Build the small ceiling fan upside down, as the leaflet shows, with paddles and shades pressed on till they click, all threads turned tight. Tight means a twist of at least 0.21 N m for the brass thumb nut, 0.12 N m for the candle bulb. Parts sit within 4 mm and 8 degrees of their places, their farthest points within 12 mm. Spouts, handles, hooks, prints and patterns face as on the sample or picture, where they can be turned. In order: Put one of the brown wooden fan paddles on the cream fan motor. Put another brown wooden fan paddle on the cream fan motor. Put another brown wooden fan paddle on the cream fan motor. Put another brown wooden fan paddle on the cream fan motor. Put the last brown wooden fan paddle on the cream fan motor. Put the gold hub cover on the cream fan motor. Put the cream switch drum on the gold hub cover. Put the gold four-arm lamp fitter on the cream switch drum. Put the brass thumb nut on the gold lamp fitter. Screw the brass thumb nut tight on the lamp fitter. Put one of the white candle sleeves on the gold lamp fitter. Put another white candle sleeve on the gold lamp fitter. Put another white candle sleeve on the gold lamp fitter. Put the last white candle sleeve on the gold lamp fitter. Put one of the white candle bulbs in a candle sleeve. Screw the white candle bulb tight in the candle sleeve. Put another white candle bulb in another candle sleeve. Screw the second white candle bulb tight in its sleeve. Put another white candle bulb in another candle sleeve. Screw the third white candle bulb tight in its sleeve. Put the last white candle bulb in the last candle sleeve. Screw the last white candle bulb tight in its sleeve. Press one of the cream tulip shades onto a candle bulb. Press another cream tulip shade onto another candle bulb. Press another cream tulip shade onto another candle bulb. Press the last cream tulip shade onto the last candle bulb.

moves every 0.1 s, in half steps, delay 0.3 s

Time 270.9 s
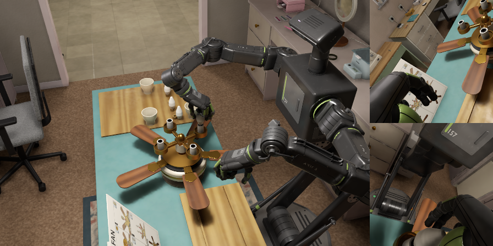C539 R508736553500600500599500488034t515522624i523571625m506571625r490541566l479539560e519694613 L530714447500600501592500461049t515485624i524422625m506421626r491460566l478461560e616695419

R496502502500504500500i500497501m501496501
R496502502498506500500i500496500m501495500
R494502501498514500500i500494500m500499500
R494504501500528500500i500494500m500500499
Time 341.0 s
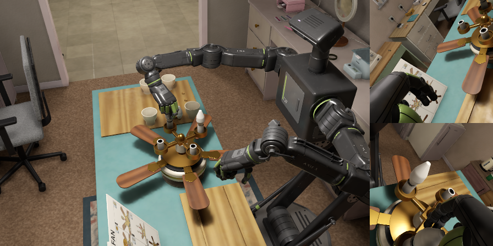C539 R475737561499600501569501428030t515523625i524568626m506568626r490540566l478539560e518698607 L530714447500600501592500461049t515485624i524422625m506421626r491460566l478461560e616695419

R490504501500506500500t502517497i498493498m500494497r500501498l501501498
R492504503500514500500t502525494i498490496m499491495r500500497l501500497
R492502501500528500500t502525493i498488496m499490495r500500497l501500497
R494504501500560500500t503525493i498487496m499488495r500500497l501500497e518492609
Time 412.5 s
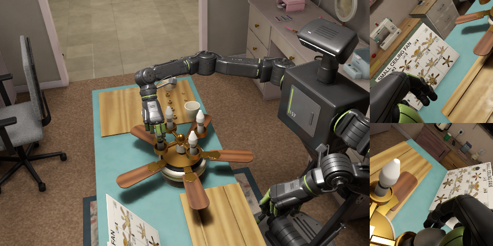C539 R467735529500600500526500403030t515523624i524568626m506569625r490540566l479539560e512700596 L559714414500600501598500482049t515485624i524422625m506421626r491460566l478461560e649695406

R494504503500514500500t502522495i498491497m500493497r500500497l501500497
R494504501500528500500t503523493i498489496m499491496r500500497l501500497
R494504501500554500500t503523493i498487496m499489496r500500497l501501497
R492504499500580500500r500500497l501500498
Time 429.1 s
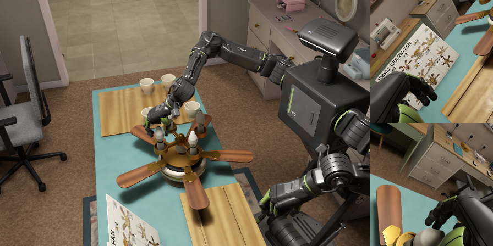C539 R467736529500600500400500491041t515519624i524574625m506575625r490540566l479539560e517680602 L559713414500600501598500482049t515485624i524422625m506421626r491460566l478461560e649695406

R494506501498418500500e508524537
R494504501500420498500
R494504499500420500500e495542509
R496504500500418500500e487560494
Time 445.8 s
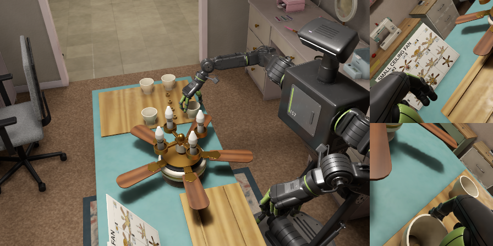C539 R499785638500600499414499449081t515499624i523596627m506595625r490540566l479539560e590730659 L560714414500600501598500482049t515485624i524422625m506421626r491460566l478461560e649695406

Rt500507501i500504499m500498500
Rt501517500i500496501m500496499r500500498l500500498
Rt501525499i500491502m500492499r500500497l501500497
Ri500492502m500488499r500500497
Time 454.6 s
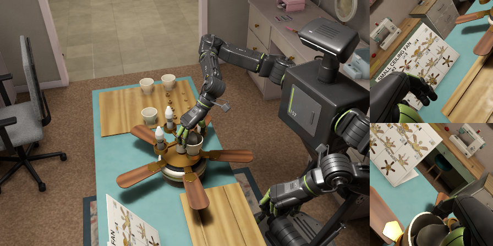C539 R500739521499600497414497449069t514507624i524592627m506591625r490543556l478542550e517690611 L559714414500600501598500482049t515485624i524422625m506421626r491460566l478461560e649695406

Rt500515499m500489499
Rt500514499i499499500
Rt500510500i500499500m500492500
Rt500503500i500499500m500497500
R496496502t500499500i500501500m500501500
Rt500497500i500503500m500503500
R496494502t500495500m500504500
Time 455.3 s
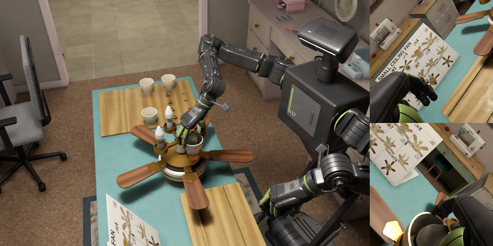C539 R500739521499600497414497449071t514507624i524593627m506592625r490543556l478542550e518690611 L559713414500600501598500482049t515485624i524422625m506421626r491460566l478461560e649695406

R496478502t501485499i500508499m500510500r500498504l501498503
R493460507t501488499i500508498m501507500l501497504e513470512
R483444530500502500500t501493500i500504499r500498507l500498504
R468440555500504500500i500498500r500500504l501498503
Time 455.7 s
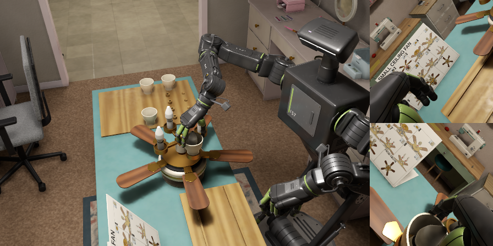C539 R500737521499600497414498449077t514503624i524596627m506595625r490543556l478542550e518689612 L560713414500600501598500482049t515485624i524422625m506421626r491460566l478461560e649695406

R457458576500504498500m500499500r500500502l501499505
R450480589500504498500t500501500i500502499r500500502
R445500594500506500500
R447512595502506500500r500500502
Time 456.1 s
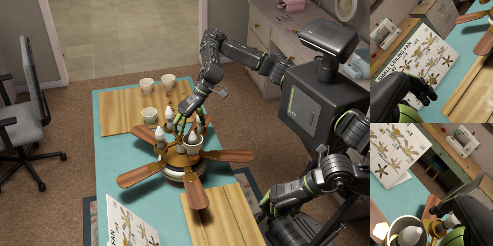C539 R497726527499600497413497450094t515491624i524599626m506602625r490541562l478539555e521685617 L560714414500600501598500482049t515485624i524422625m506421626r491460566l478461560e649695406

R447518595502506500500r500500502e545524563
R447522593500506498500e547526562
R447526593500504500500r500499501e546526554
R449532593502504500500
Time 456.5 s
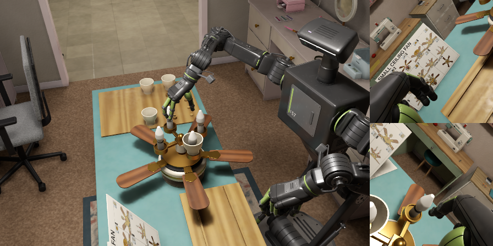C539 R485724550499600497411498454092t515492624i523597627m506601625r490541565l479539559e531692634 L559713414500600501598500482049t515485624i524422625m506421626r491460566l478461560e649695406

R449532591502506500500
R448534591500506500500
R448536591500506500500
R449538591502506500500
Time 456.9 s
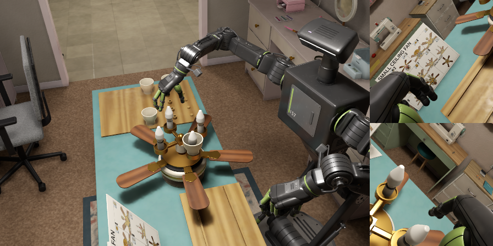C539 R476728567499600498410498457092t515492624i523597627m506601625r490540566l479539559e537696641 L560714414500600501598500482049t515485624i524422625m506421626r491460566l478461560e649695406

R450538589502506500500
R450542589
R452546589500504498500
R452550587500506500500
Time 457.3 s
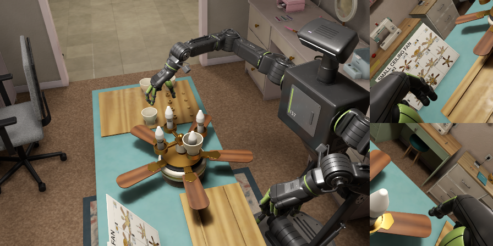C539 R466735587499600498408499461092t515492624i523597627m506601625r490540566l479539559e542700646 L559713414500600501598500482049t515485624i524422625m506421626r491460566l478461560e649695406

R452554583500506500500
R455560581502504500500
R457568574502504500500
R460578566e496506496
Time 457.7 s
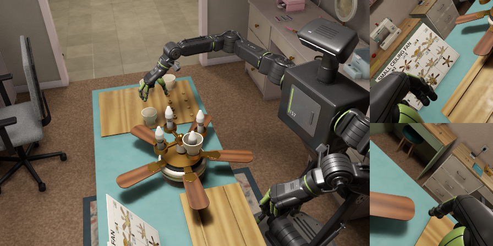C539 R456744606500600498407499464092t515492624i523597627m506601625r490540566l479539559e543703647 L560714414500600501598500482049t515485624i524422625m506421626r491460566l478461560e649695406

R468586551500504500500e494508497
R478588538e494512497
R488574521e500512500
R493550509
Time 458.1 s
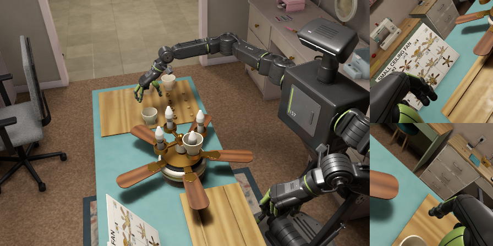C539 R447760623500600499406500467092t515492624i523597627m506601625r490540566l479539559e539705644 L560713414500600501598500482049t515485624i524422625m506421626r491460566l478461560e649695406

R496528504
hold
hold
hold
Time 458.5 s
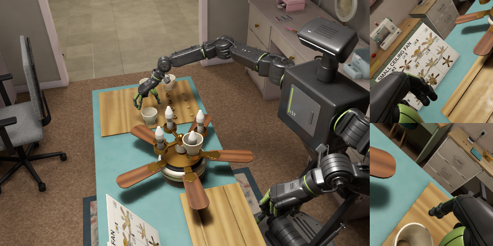C539 R445773627500600499405500468092t515492624i523597627m506601625r490540566l479539559e537707642 L559714414500600501598500482049t515485624i524422625m506421626r491460566l478461560e649695406

R496522500
R494538499
R494546501502500502500
R496546504
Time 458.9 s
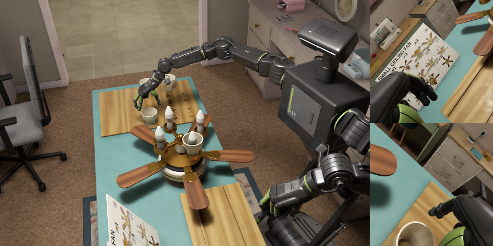C539 R445775627500600499405500468092t515492624i523597627m506601625r490540566l479539559e536708642 L560713414500600501598500482049t515485624i524422625m506421626r491460566l478461560e649695406

R498540504500500500500
R496530502
hold
R496508502
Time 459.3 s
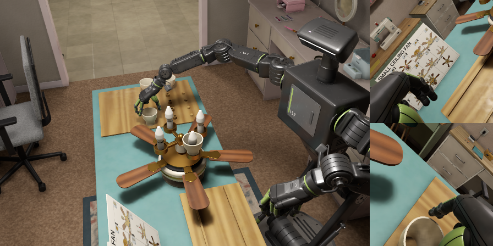C539 R445784627499600499405499468092t515492624i523597627m506601625r490540566l479539559e535711640 L559714414500600501598500482049t515485624i524422625m506421626r491460566l478461560e649695406

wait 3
Rt500506500i500503498m500494500
hold
Rt500506500m500494500
Rt500506500m500495500
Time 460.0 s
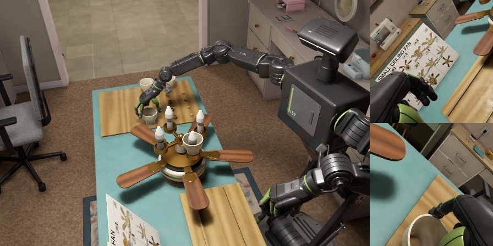C539 R445785627499600499405499468092t515492624i523597627m506601625r490540566l479539559e535711640 L560714414500600501598500482049t515485624i524422625m506421626r491460566l478461560e649695406

Rt500506500m500495500
Rt500506500m500495500
Rt500501500i501508498m500495500
Rt500505500i501506498m500498500
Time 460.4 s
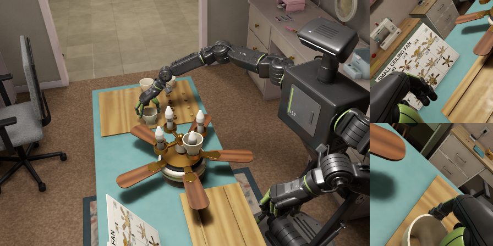C539 R445785627499600499405499468078t515501624i523596627m506593625r490540566l479539559e535711640 L560714414500600501598500482049t515485624i524422625m506421626r491460566l478461560e649695406

Rt500513500i500501500m500494500r500500498l500501499
Rt500522500i499493502m500491500r500500497l500500497
R494500501t500523499i499491502m500488499l501500497
R494480501i500492501m500485498r500500497l501501497
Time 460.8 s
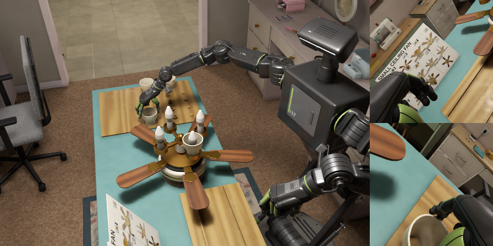C539 R445785627499600499405499468078t515502624i524601626m506590625r490540566l479539559e535711640 L560714414500600501598500482049t515485624i524422625m506421626r491460566l478461560e649695406

R496454500m500483498r500500497l501501497
R500428486i500497501r500500497
R504412466t500521498r500500497l500500498
R508414449
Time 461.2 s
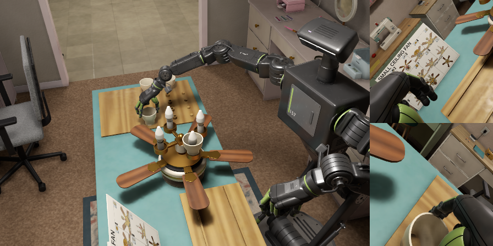C539 R445783626499600499405499468071t516507625i523595627m506592625r490540563l479539556e535711640 L559714414500600501598500482049t515485624i524422625m506421626r491460566l478461560e649695406

R511420437i500495501r500501497l500501498
R512426427
R513430423e511480507
R513434419t499521498m500484498r499501499l500501499e504474500
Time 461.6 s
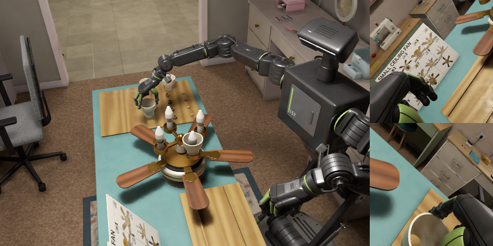C539 R447763618499600499405499468072t516507625i523596627m506592625r491540559l479540553e539705644 L560713414500600501598500482049t515485624i524422625m506421626r491460566l478461560e649695406

R513436419e498480498
R515436417e495484493
R515438417r500502499
R516438415
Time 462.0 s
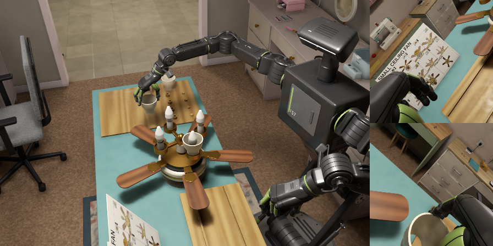C539 R451747601499600500405499468072t516507625i524596627m506592625r490541557l479541551e538700643 L559714414500600501598500482049t515485624i524422625m506421626r491460566l478461560e649695406

R514440413
R514442415
R516442413
R516442413e482460466
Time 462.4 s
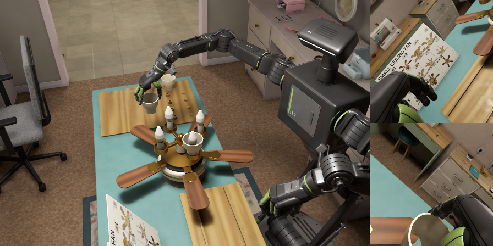C539 R455732582499600500405499468072t515507625i524595627m506592625r490543556l479542551e533695637 L560714414500600501598500482049t515485624i524422625m506421626r491460566l478461560e649695406

R516442411
R516444409
R516448409
R516452407
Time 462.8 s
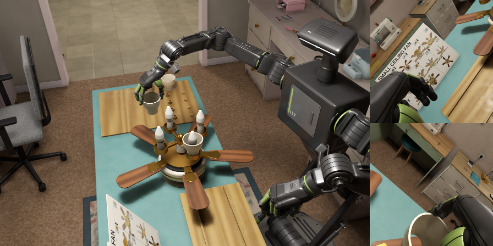C539 R459720566499600500405499468072t515507625i524596627m506592625r490543556l479542551e528689630 L559713414500600501598500482049t515485624i524422625m506421626r491460566l478461560e649695406

R516458407e488456442
R516480409e490464445
R515502417e491478453
R506526450
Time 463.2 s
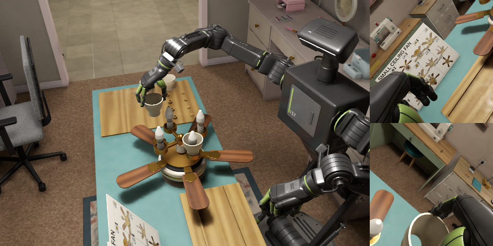C539 R463708545499600500405499468072t515507625i524596627m506592625r490543556l479542551e522681616 L560714414500600501598500482049t515485624i524422625m506421626r491460566l478461560e649695406

R498536484
R496528502
hold
R496504500
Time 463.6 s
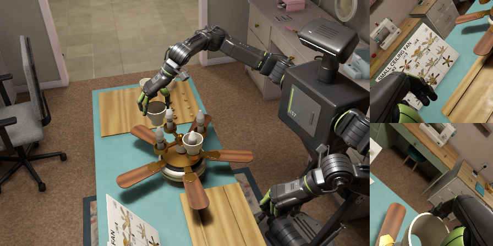C539 R467708528499600500405499468072t515507625i524596627m506592625r490543556l479542551e519677604 L560714414500600501598500482049t515485624i524422625m506421626r491460566l478461560e649695406

hold
hold
hold
R498516502496500500500
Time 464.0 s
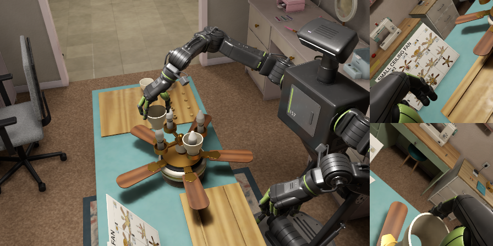C539 R467710529499600500405499468072t515507625i524595627m506592625r490543556l479542551e519678605 L559714414500600501598500482049t515485624i524422625m506421626r491460566l478461560e649695406

R502534504494500499500
R502560504
R498576502498500500500
R496582500e500522520
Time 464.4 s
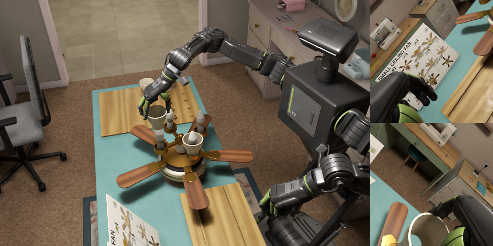C539 R467711528499600498405499468072t515507625i524596627m506592625r490543556l479542551e519679605 L560714414500600501598500482049t515485624i524422625m506421626r491460566l478461560e649695406

R496576500e500518516
R496558502e502514516
R496538502
R500524502497500510500
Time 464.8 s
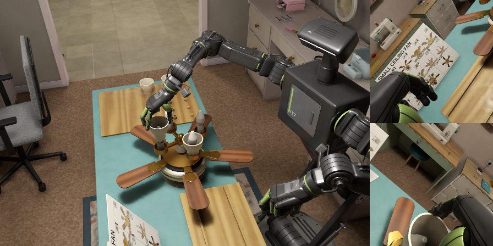C539 R468725529499600497405498468072t515507625i524596627m506592625r490543556l479542551e518684608 L559714414500600501598500482049t515485624i524422625m506421626r491460566l478461560e649695406

R502518504494500517500
R506514505492500521500
R508512505492500519500
R506510503495500511500
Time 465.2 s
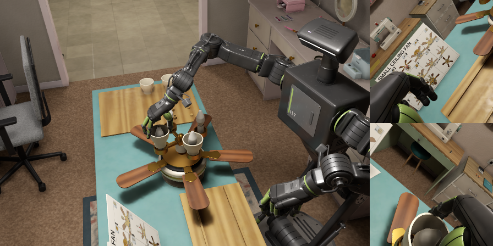C539 R468735529494600495405493468072t515507625i524595627m506592625r490543556l479542551e518689611 L559714414500600501598500482049t515485624i524422625m506421626r491460566l478461560e649695406

R502508502
R500506502
R502506502
R502504502
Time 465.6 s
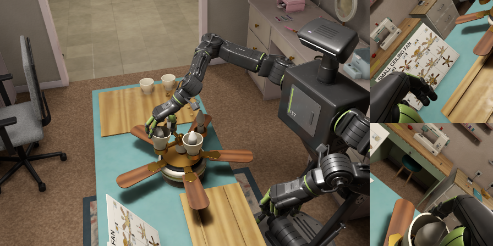C539 R470736529483598490407481469072t515507625i524595627m506592625r490543556l479542551e519691615 L560713414500600501598500482049t515485624i524422625m506421626r491460566l478461560e649695406

R502504502
R498504502502500496500
R492506499503500492500
R486506496506500487500
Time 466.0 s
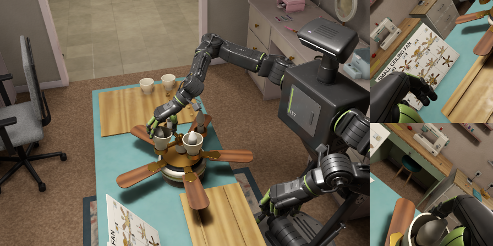C539 R471737530483598491407481469072t515507625i524595627m506592625r490543556l479542551e519691615 L559714414500600501598500482049t515485624i524422625m506421626r491460566l478461560e649695406

R482506496506500481500
R482506496506500481500
R484506496506500485500
R488504499
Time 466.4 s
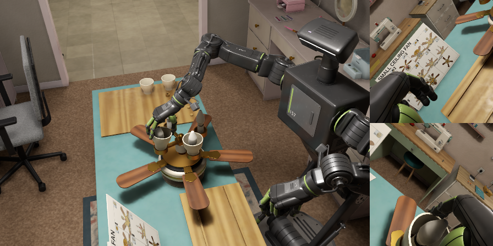C539 R469737529490599494406489469072t515507625i524596627m506592625r490543556l479542551e518690612 L559714414500600501598500482049t515485624i524422625m506421626r491460566l478461560e649695406

hold
hold
hold
R496510500t501526497i499492501m500481497
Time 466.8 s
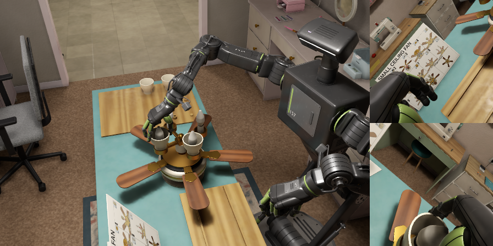C539 R468738529499600497405498468072t515507625i524596627m506592625r490543556l479542551e517689609 L559714414500600501598500482049t515485624i524422625m506421626r491460566l478461560e649695406

R496516500t502543490i498483501m500473494r500500501l500500501
R496518502t504552485i498478501m499468493
R496524502500500498500t504553483m499467492e505496511
R496528502i499480500r500500499l500500499
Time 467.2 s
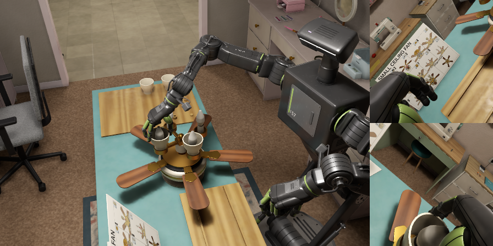C539 R468738529499600496405498468070t515508625i523593628m506591625r490543556l478542551e517690609 L560713414500600501598500482049t515485624i524422625m506421626r491460566l478461560e649695406

R496534502t504553482
R496538504t504553483
R496540504i499479501m500470494
R496542504
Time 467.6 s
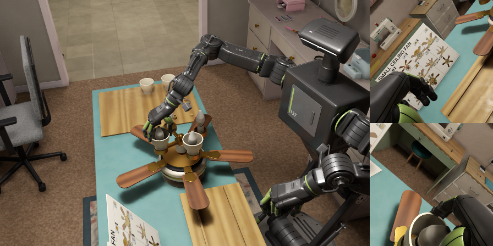C539 R468739528498600496405497468068t515508624i522591627m506591625r490543556l478542551e517689609 L560713414500600501598500482049t515485624i524422625m506421626r491460566l478461560e649695406

hold
hold
R496534504t504551485i499480500m500471494
R496524504t503543490i500485501m500475496
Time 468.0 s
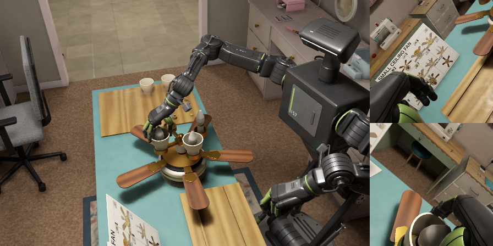C539 R468739528498600495405497468068t515508624i522592627m506591625r490543556l478542551e517690609 L560713414500600501598500482049t515485624i524422625m506421626r491460566l478461560e648695406

R496518504t502535494i500490501m500479498r499501499
R496510504t502526497i500495501m500484499
R496502502t501523498i500497500m500486499
R496498502t500520498i500498500m500487499
R498498502t500518499i500499500m500488499
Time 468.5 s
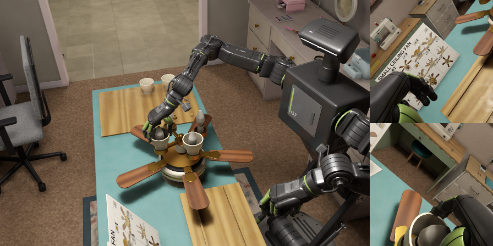C539 R468739529499600496405498468069t515507624i523592627m506591625r490543555l478542551e517689609 L559714414500600501598500482049t515485624i524422625m506421626r491460566l478461560e648695406

Rt500517499m500489499
R496498502t500515499i500499500
Rt500514499i500499500
Rt500510500m500492500
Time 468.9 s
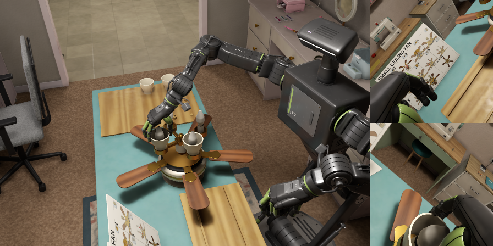C539 R468739529499600497405498468071t516507624i523593627m506592625r489544555l478542551e517689609 L559714414500600501598500482049t515485624i524422625m506421626r491460566l478461560e649695406

R496498502t500504500i500500501m500497500
R496496502t500499500i500501500m500501500
R496496500t500497500i500502500m500503500
R496494500t500496500i500503499m500505500
R498480500t500485499i500508498m500510500r500498504l501499504
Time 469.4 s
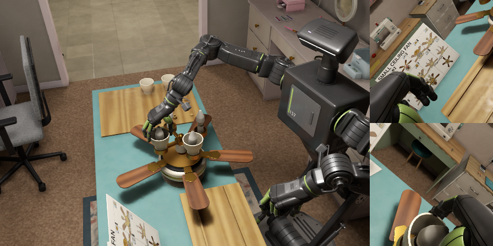C539 R468738529499600497405498468073t516506624i523595627m506593625r489544555l478542551e517689609 L559714414500600501598500482049t515485624i524422625m506421626r491460566l478461560e649695406

R498460502t499487499i500510497m500506500r501496505l500499503
R496438502t499493500r500499505l501498505e511466507
R496422500r500500503l500499502e513460506
R496434500i501500500r500500502l500500502e512468503
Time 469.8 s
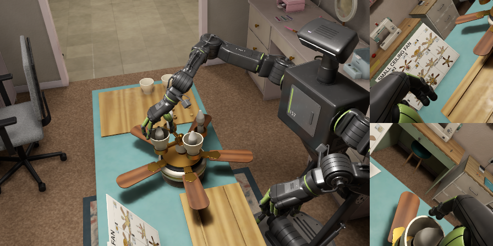C539 R468734529499600496405498468091t516495624i523599626m506601625r490542558l478541553e517688609 L560713414500600501598500482049t515485624i524422625m506421626r491460566l478461560e649695406

R496458502i501498500r500500502l500500502e509478505
R496482502t500501500r500500502
R496496502r500500502
Rr500500502l501500502
